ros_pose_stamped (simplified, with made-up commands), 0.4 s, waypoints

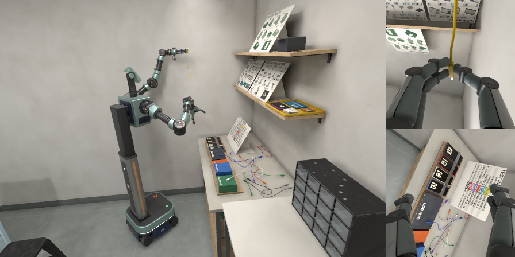R 505 -346 1217, 58 9 -81, 82 -9 57, 126, tips 0 -75 146, 12 74 147, -12 74 147. L 642 -77 1816, 68 -73 -1, 73 68 0, 3, tips 0 12 145, 12 -9 147, -12 -8 146. Base. Camera -717 -1699 1800, 60 72 -35, 74 -66 -8
right_pose: {position: {x: 0.5047, y: -0.3461, z: 1.2174}, orientation: {x: 0.694, y: 0.651, z: 0.253, w: 0.173}}
right_gripper: {position: 0.1261}
right_thumb: {thumb_x: 0.0000, thumb_y: -0.0749, thumb_z: 0.1456}
right_index: {index_x: 0.0115, index_y: 0.0737, index_z: 0.1467}
right_middle: {middle_x: -0.0115, middle_y: 0.0737, middle_z: 0.1467}
left_pose: {position: {x: 0.6420, y: -0.0768, z: 1.8159}, orientation: {x: 0.284, y: 0.653, z: -0.281, w: 0.644}}
left_gripper: {position: 0.0031}
left_thumb: {thumb_x: 0.0000, thumb_y: 0.0117, thumb_z: 0.1449}
left_index: {index_x: 0.0115, index_y: -0.0089, index_z: 0.1466}
left_middle: {middle_x: -0.0115, middle_y: -0.0082, middle_z: 0.1465}
base: {forward: 0.0000, left: 0.0000, turn_left: 0.000}

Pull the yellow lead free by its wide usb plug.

right_pose: {position: {x: 0.5043, y: -0.3461, z: 1.2162}, orientation: {x: 0.695, y: 0.651, z: 0.253, w: 0.173}}
left_pose: {position: {x: 0.6417, y: -0.0770, z: 1.8141}, orientation: {x: 0.284, y: 0.653, z: -0.281, w: 0.644}}
left_gripper: {position: 0.0000}
left_thumb: {thumb_x: 0.0000, thumb_y: -0.0007, thumb_z: 0.1397}
left_index: {index_x: 0.0115, index_y: 0.0013, index_z: 0.1424}
left_middle: {middle_x: -0.0115, middle_y: 0.0020, middle_z: 0.1422}
base: {forward: -0.0001, left: 0.0000, turn_left: 0.000}
